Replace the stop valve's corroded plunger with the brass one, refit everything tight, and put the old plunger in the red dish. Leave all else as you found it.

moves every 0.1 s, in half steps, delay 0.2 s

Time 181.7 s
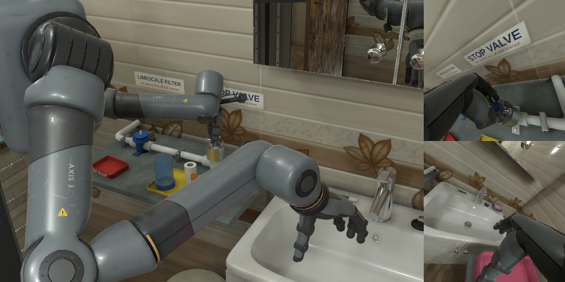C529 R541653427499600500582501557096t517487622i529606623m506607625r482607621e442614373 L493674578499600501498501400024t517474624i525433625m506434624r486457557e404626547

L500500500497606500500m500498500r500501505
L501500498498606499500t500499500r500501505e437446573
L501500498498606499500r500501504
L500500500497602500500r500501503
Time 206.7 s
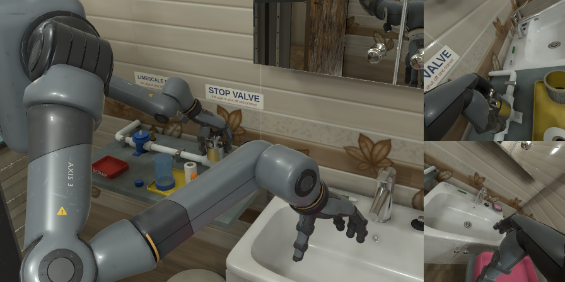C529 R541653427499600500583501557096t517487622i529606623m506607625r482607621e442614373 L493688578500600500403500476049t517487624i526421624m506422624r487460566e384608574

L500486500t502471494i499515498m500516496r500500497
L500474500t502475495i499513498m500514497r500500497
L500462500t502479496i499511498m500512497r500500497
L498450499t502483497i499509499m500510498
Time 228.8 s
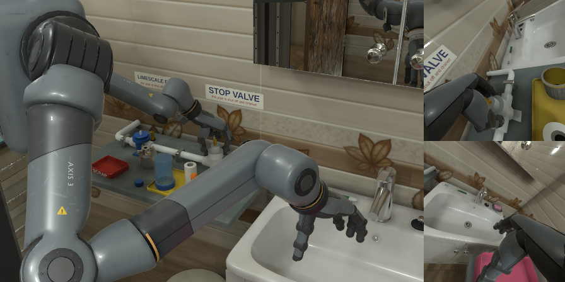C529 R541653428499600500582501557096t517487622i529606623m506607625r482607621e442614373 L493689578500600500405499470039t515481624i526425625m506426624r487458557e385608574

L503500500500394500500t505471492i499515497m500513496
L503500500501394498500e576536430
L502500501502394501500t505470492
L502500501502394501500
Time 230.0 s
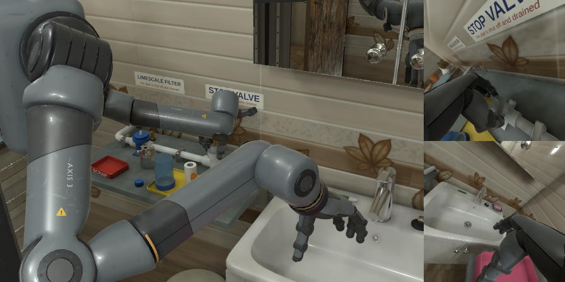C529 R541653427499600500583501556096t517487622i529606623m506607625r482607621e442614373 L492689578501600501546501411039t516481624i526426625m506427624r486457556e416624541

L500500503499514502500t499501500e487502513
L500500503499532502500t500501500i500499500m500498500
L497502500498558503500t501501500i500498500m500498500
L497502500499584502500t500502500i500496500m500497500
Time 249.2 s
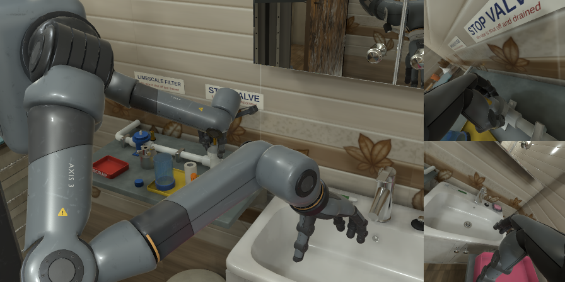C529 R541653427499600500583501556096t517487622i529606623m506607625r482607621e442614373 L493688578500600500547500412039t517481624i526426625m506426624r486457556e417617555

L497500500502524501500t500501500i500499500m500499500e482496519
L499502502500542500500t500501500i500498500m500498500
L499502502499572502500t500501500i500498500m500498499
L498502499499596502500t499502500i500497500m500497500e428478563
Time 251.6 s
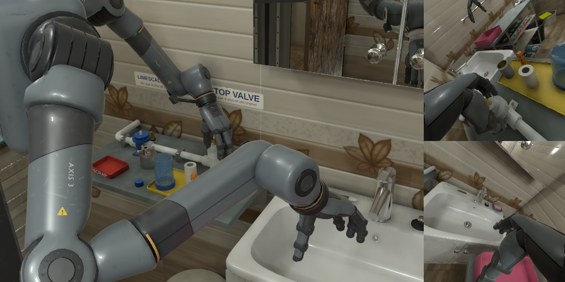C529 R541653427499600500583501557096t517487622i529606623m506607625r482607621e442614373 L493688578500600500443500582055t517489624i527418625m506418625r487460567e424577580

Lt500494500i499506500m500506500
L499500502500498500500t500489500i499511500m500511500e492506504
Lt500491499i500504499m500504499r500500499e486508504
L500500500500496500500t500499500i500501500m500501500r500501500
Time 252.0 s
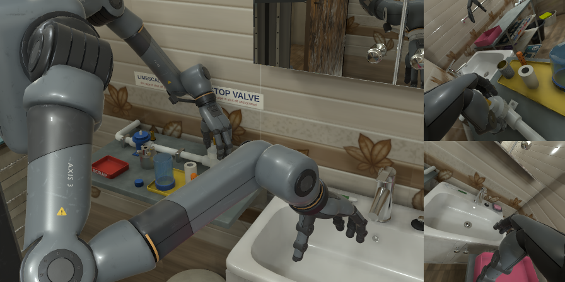C529 R541653427499600500582501557096t517487622i529606623m506607625r482607621e442614373 L493688578500600500443500582052t517488624i527419625m506419625r487460567e424577580

L500500500500496500500t501493499i500505499m500504499
L500500500498492499500t502481496i499513498m500511497r500500498e485504506
L500500500500474500500t503468491i499518496m500517495r500500497e470502515
L500500500500454500500t503468490i499517496
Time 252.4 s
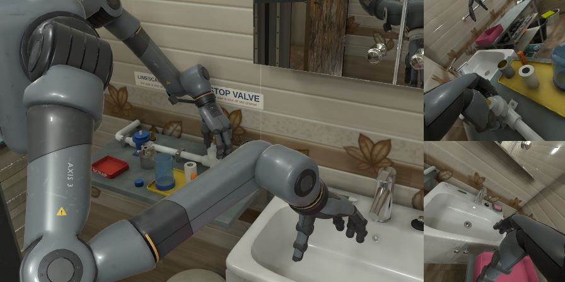C529 R541653427499600500582501557096t517487622i529606623m506607625r482607621e442614373 L493688578500600500441500581042t517482624i526424625m506424624r487460566e422578580

L500500500500426497500t504467490i498519496m500516495r500500497
L500500500500402497500r500500497
L501502498500392500500t504471492i499516497m500513496
L501502498500392500500r500500497
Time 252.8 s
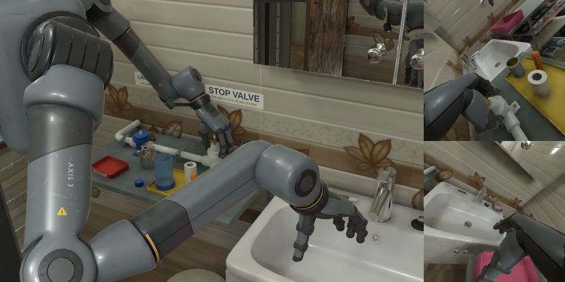C529 R541653427499600500582501557096t517487622i529606623m506607625r482607621e442614373 L493688578501600500417500555038t516481623i526426624m506427624r487460563e413577585

L500502500500392500500t504475494i499513497m500511497
L499502502500392500500t504478495i499512498m500510498r500499497e469570475
L499502502501390498500t503480496i499511498m500509498
L500502500501390498500t502482496i499510498m500508498r500499498e526560464
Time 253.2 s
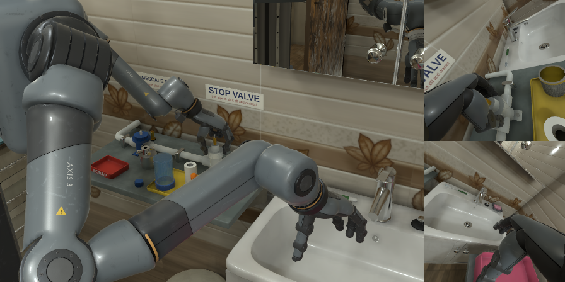C529 R541653427499600500582501557096t517487622i529606623m506607625r482607621e442614373 L493688578500600500403500477038t516481623i526426625m506427624r487460560e396588585

L500502500500390500500t502483497m500507498r500499499
L500502500502392501500t502484497i499509498r500499499e558554449
L500502500502392501500t502481496i499510498r500499499
R502500501 L500500500502396501500t503479496i499510498m500508498r500499499
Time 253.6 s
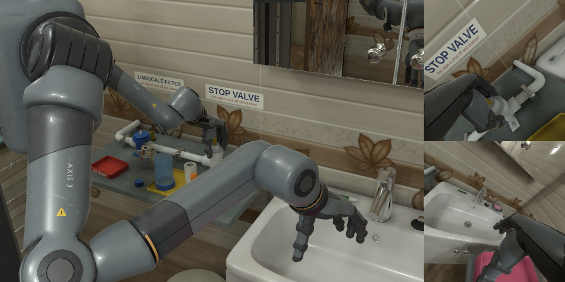C529 R541653427499600500583501556096t517487622i529606623m506607625r482607621e442614373 L493688578500600499462500408039t516482624i526426625m506427624r487459557e404604575

L498500499502420501500t503477495i499511498m500509498e556524452
L498498499502448501500t503476494m500509497
L500494500500462500500
R497498500 L500490500500468500500t502479496i499510498m500508498
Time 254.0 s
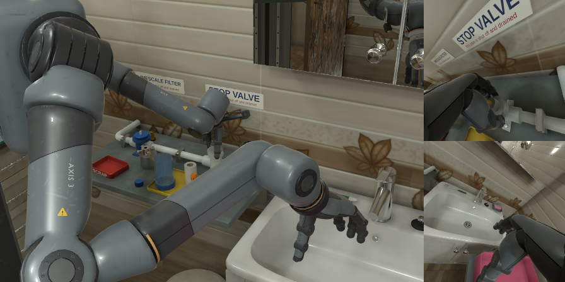C529 R541653427499600500583501556096t517487622i529606623m506607625r482607621e442614373 L492688578500600500524500403039t517482624i526426625m506428624r486458556e413610566

L500488500500480500500t502484497i499509498m500506498
L501488498
L501492498
hold
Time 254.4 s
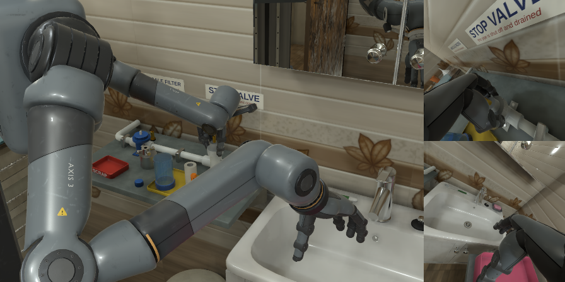C529 R541653427499600500582501557096t517487622i529606623m506607625r482607621e442614373 L492686578500600500547500411039t517482623i526426625m506427624r486457556e418611562

hold
Lt501482497m500507498
hold
Li499510498
hold
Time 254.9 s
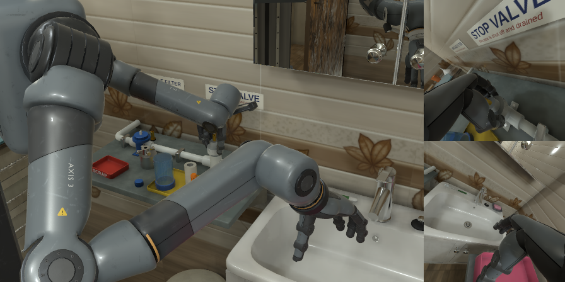C529 R541653427499600500582501557096t517487622i529606623m506607625r482607621e442614373 L492685578500600500546500411039t517482623i526426625m506427624r486457556e418611562

hold
L500482500
L500464500
L499448502
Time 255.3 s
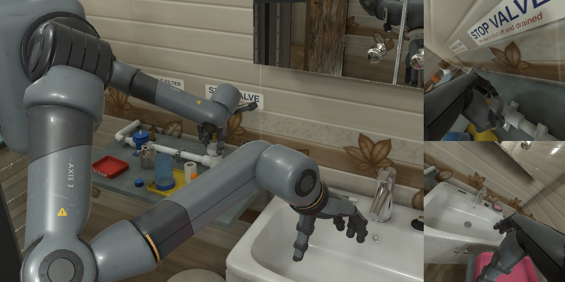C529 R541653427499600500582501557096t517487622i529606623m506607625r482607621e442614373 L492685578500600500546500411039t516482624i526426624m506427624r486457556e418611562

L495440509e489482524
L486448530t503481496m500508498e481478531
L478468554t503478495i499512498m500509497e474482530
L472508567500502500500t503476494i499513498m500510497e474490523
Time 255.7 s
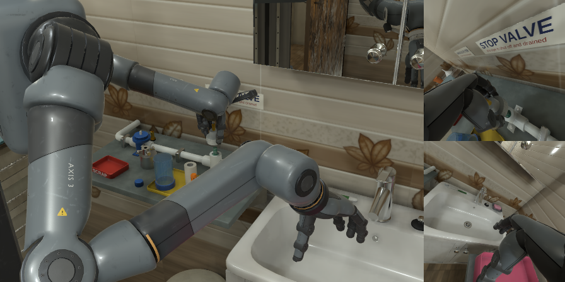C529 R541653427499600500583501556096t517487622i529606623m506607625r482607621e442614373 L492675579500600500546500411039t516482624i526426624m506427624r486457556e416608566

L473544570t503475494m500511497e480496512
L476564563e489504501
L481574549500502500500t502476494e499510492
L487576533t502477495m500510497e508516483
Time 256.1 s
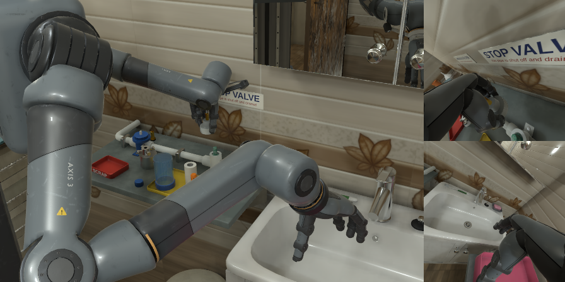C529 R541653427499600500583501557096t517487622i529606623m506607625r482607621e442614373 L487675592500600500545500411038t517481623i526426625m506427624r486457556e410606571

L492574519t502478495e516518477
L495564509e520516475
L498552503t503480495i499512497m500509497e519514476
L500536500t503480496i499511498
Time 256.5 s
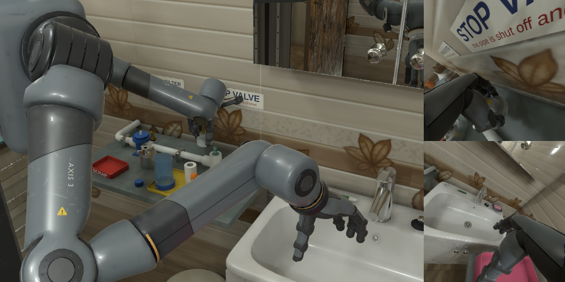C529 R541653427499600500582501557096t517487622i529606623m506607625r482607621e442614373 L484692601499600500545500411038t516481624i526426625m506427624r486457556e412609568

L500524500t503481496
L500512500t502482496i499510498m500507498
Lt501485497i499509498m500506498
Lt501483497
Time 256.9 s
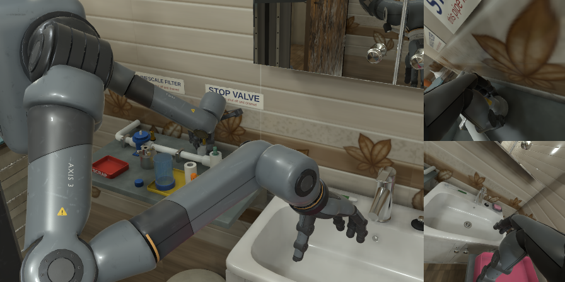C529 R541653427499600500583501556096t517487622i529606623m506607625r482607621e442614373 L484701601500600500545500410039t517481624i526426625m506427624r486457556e416611563

hold
Lt501487498i499507499m500505499
Lt501496500i500502500m500502500
L500500500500498500500t500501500i500499500m500499500
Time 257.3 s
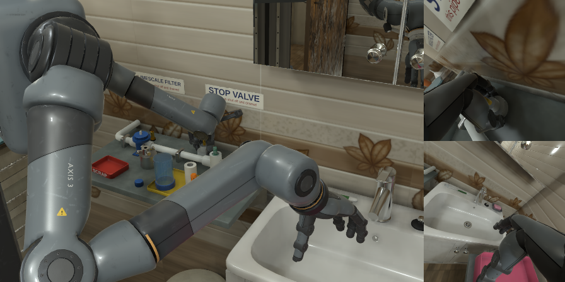C529 R541653427499600500583501556096t517487622i529606623m506607625r482607621e442614373 L484701601500600500544500410039t517482623i526426625m506427624r486457556e416611563

L500502500500500500500t500501500i500499500m500499500
L500502500t500502500i500498500m500498500
Lt500502500i500498500m500498500
L500498500500498500500t500505500i501494500m500493500r500501502
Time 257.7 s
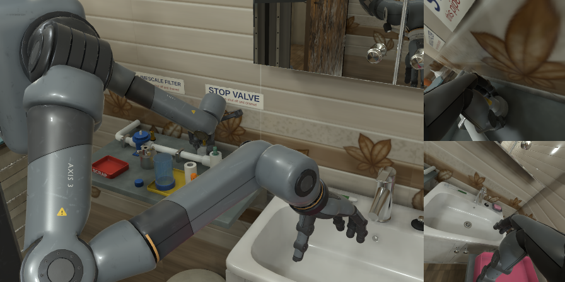C529 R541653427499600500583501557096t517487622i529606623m506607625r482607621e442614373 L484701601500600500545500411042t517484624i526424625m506426624r486457556e416611563

L500482500500500500500t500507500i501493500m500491500r500501505
L500466500t500505500m500493500r500500506
L499452502r500501505
L498440499500502500500r500501505
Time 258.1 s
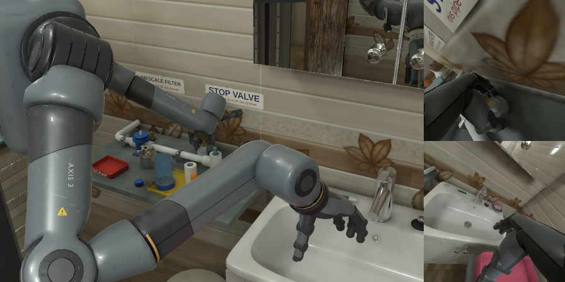C529 R541653427499600500583501557096t517487622i529606623m506607625r482607621e442614373 L484700601500600500545500411052t517488624i527419625m506420624r487458558e415611564

L501430496500510500500r500501504e471476536
L505428491499518502500r500501503
L510436475499524502500
L516450457500530500500r500500501
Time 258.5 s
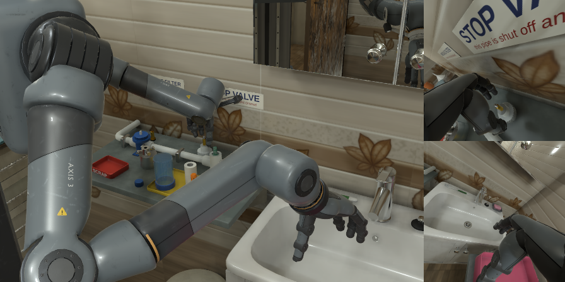C529 R541653427499600500583501557096t517487622i529606623m506607625r482607621e442614373 L484687600500600500541500409058t516491624i527417625m506417624r487459565e409608570

L523470442500532500500
L528488433500532500500
L528502436500530500500e510500497
L525510443499528502500
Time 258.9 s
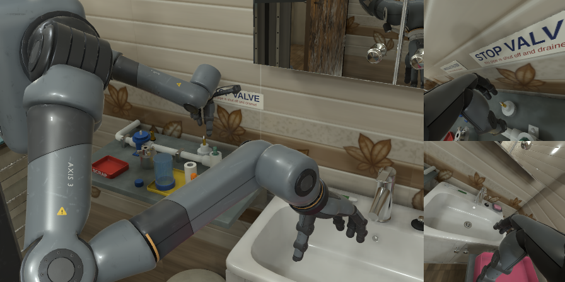C529 R541653427499600500582501557096t517487622i529606623m506607625r482607621e442614373 L487676592500600500521500402058t516491624i527417625m506417624r487460566e404604574

L518516458499522502500
L511522473500516500500
L504514488500510500500
hold
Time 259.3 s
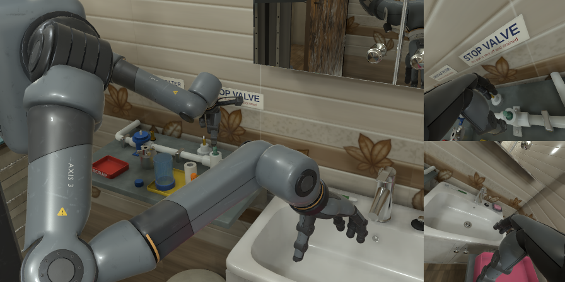C529 R541653427499600500583501556096t517487622i529606623m506607625r482607621e442614373 L492677579499600500500500400058t516491624i527417625m506417624r487460567e407605573

hold
hold
L500502500
hold
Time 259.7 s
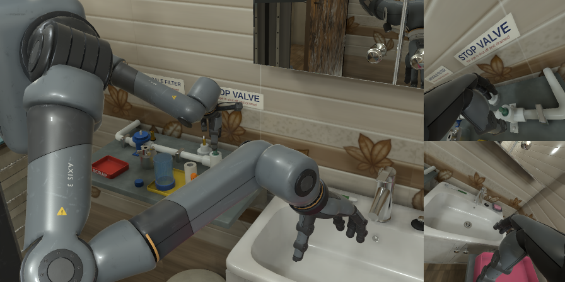C529 R541653427499600500583501557096t517487622i529606623m506607625r482607621e442614373 L493679578499600500496500400058t516491624i527417625m506417624r487460567e407606573

L500500500
hold
L500502500t500497500i500503500m500503500
L498516499t500491500i499508500m500508500
L498530499t500488500i499512500m500512500
L498534499t500489500i499512500m500512500
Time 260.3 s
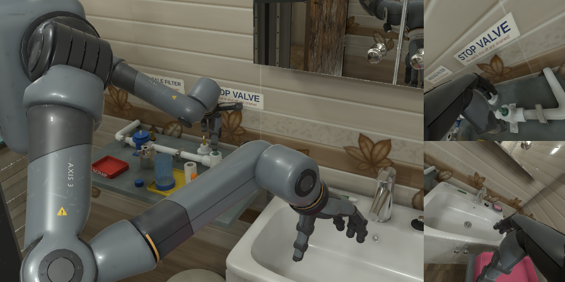C529 R541653427499600500583501557096t517487622i529606623m506607625r482607621e442614373 L493679578499600500496500400057t516490624i527417625m506417624r487460567e407606573

L500530500t500491500i499505500m500505500
L500518500t500497500i500505500m500504500
Lt500497500
Lt501498499
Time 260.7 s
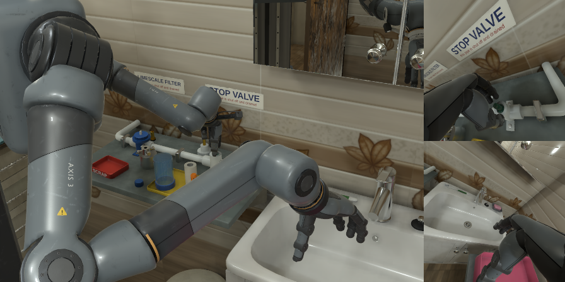C529 R541653427499600500583501557096t517487622i529606623m506607625r482607621e442614373 L493686578499600500496500400032t516478624i526430625m506430624r487460567e408608570

Lt501490498i500506499m500506499r500500498
L500500500t500499500i500500499m500501500r500501500
Li500499500r500500501
Lr500500501
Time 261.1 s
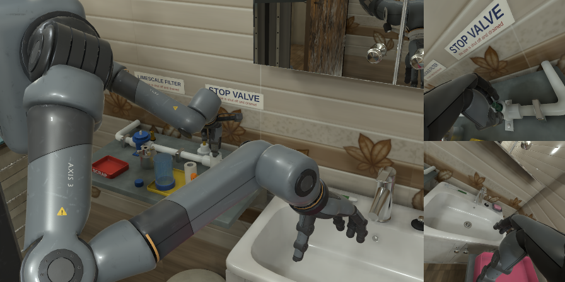C529 R541653427499600500583501557096t517487622i529606623m506607625r482607621e442614373 L493687578499600500496500400025t517474623i525433625m506432624r487460566e408608570

hold
Lt500498500i500502500m500502500
Lt500494500i500505500m500504500
Lm500504500
Lt500495500i500505500m500504500
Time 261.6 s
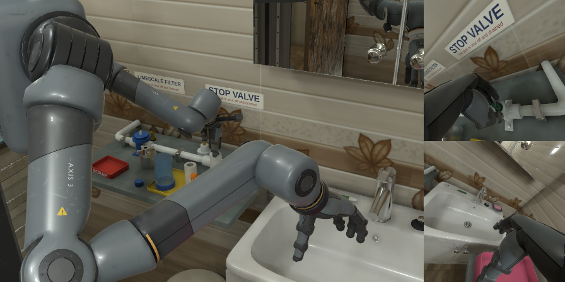C529 R541653427499600500583501557096t517487622i529606623m506607625r482607621e442614373 L493687578499600500496500400026t517474624i525432625m506433624r487460567e408609570

Lt500496500i500505500m500504500
Lt500496500i500505500m500504500
Lt500496500i500505500m500505500
Lt500496500i499505500m500505500
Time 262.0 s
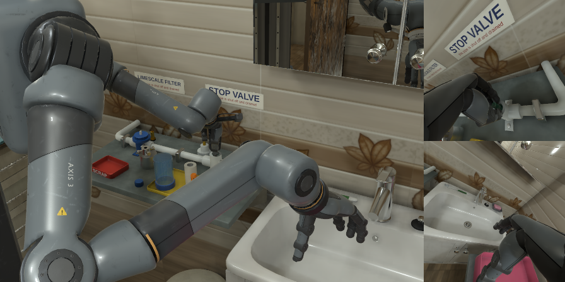C529 R541653427499600500583501557096t517487622i529606623m506607625r482607621e442614373 L493687578499600500496500400014t517468624i525438625m506438624r487460567e408609570

Lt500496500i499506500m500505500
Lt500501500i500501500m500505500
Lt500498499i500503499m500501500
Lt501493498i500504498m500501499r500500499
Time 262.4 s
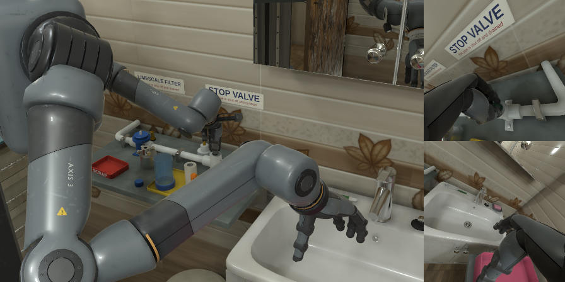C529 R541653427499600500583501557096t517487622i529606623m506607625r482607621e442614373 L493687578499600500496500400006t516465624i524443625m506443625r487460567e408608570

Lt501491498r500500497
Lt501493498
L500498500r500500497
L500488500m500502499r500500497
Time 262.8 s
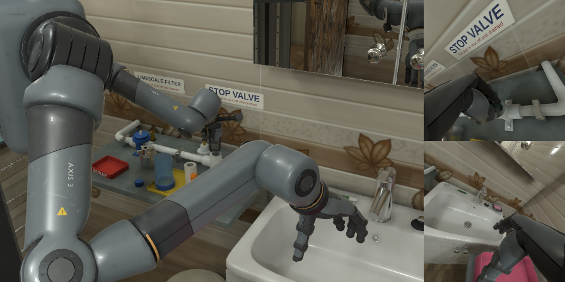C529 R541653427499600500583501557096t517487622i529606623m506607625r482607621e442614373 L493687578499600500496500400004t516464624i524444625m506444625r487460566e408608570

L500476500
L499468502r500499498e496486515
L500464500r500499498e496484515
L500474500e498490509
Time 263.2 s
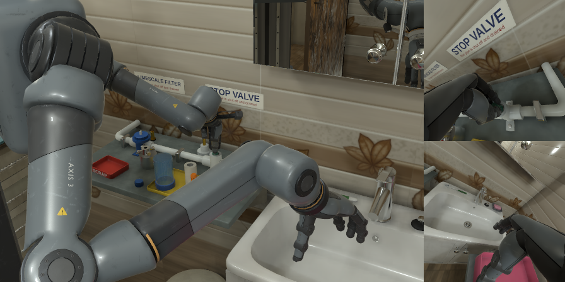C529 R541653427499600500583501557096t517487622i529606623m506607625r482607621e442614373 L493684578499600500496500400004t516464623i524443625m506444624r487460562e407608571

hold
hold
Li500505499r500500499
hold
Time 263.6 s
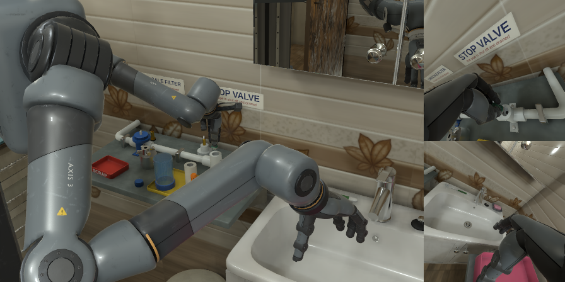C529 R541653427499600500582501557096t517487622i529606623m506607625r482607621e442614373 L493679578499600500496500400004t516464623i524443625m506444624r487459560e407606573

hold
L486490499t501493498r500499499
L469482501m500503499
L449484506
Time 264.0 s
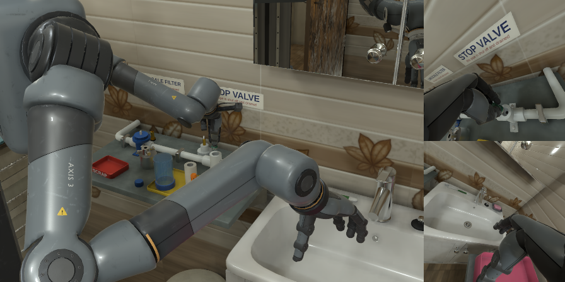C529 R541653427499600500583501557096t517487622i529606623m506607625r482607621e442614373 L492679578499600500496500400004t516464623i524444625m506444624r487459559e406605573

L432488505
L417494505
L407498508e419476522
L404500508e418470519
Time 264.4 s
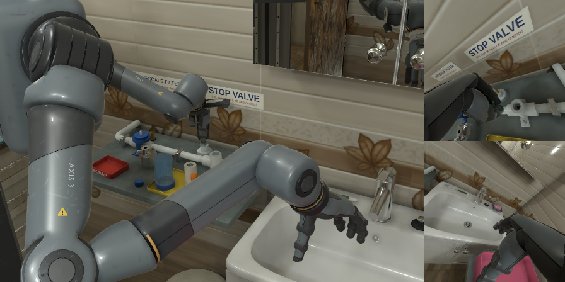C529 R541653427499600500583501556096t517487622i529606623m506607625r482607621e442614373 L482676578499600500496500400004t516464623i524444625m506444624r487458558e397604577

L404500508e418466514
L404500505e420462511
L403500507e421458506
L403502507e426452503
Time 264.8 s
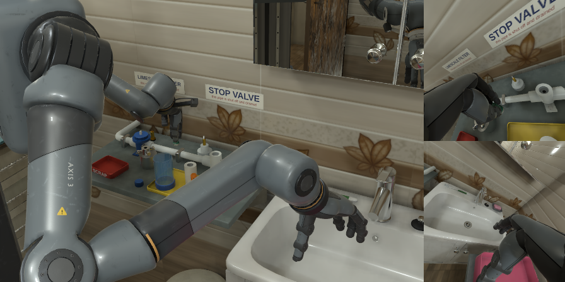C529 R541653427499600500582501557096t517487622i529606623m506607625r482607621e442614373 L461676581500600500496500400004t516464623i524444625m506444624r487458558e378598581

L403502507
L403502507
L403502507
L407508508
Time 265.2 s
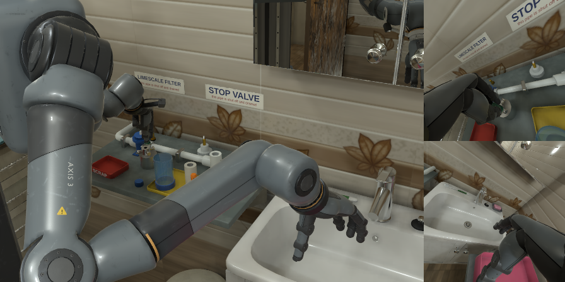C529 R541653427499600500582501557096t517487622i529606623m506607625r482607621e442614373 L440676582500600501496501400004t516464623i524444625m506444624r487458558e362587582

L411518506
L427530506
L445540505
L468540502
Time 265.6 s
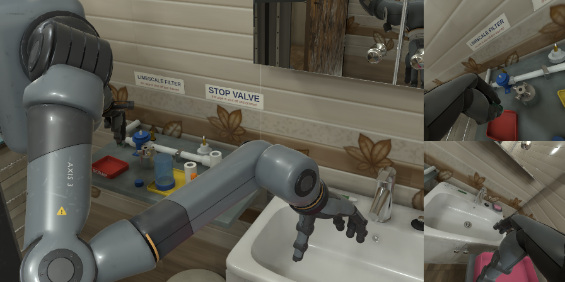C529 R541653427499600500582501557096t517487622i529606623m506607625r482607621e442614373 L419678584500600501496501400004t516464623i524444625m506444624r487458558e350575580

L486536502e506518499
L496522502e506510502
hold
hold
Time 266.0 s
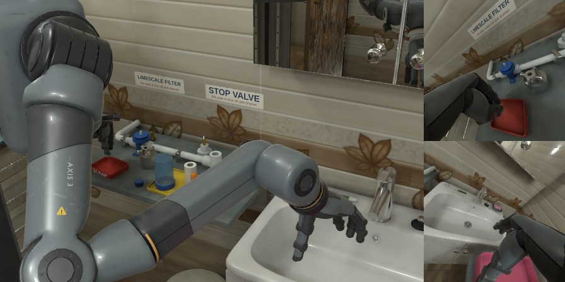C529 R541653427499600500582501557096t517487622i529606623m506607625r482607621e442614373 L411686585499600501496500400004t516464623i524444625m506444624r487458558e348576579

hold
hold
hold
L500514500
